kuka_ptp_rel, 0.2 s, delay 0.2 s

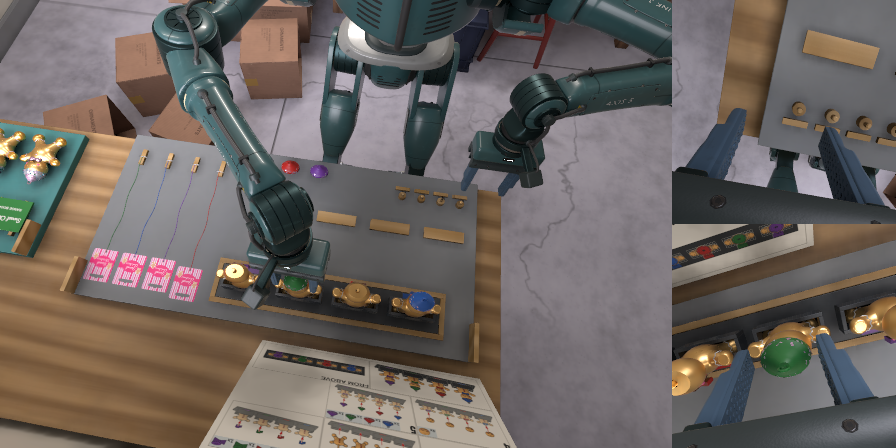R joints 98 17 -96 61 92 -82 -135, 621 -108 145, 19 2 -98, -3 -100 -2, 54. L joints 99 60 -98 132 84 -85 -107, 367 212 109, 17 1 -99, 1 -100 -1, 62. Torso joints 330. Base. Camera 733 -22 746, -35 -6 -94, -17 98 1

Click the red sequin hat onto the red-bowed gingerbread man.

R: PTP_REL {A1 1.86, A2 4.53, A3 0.45, A4 5.87, A5 0.60, A6 -1.49, A7 1.27}
L: PTP_REL {A1 -0.26, A2 -10.25, A3 -0.40, A4 -3.09, A5 -0.11, A6 0.38, A7 7.21}
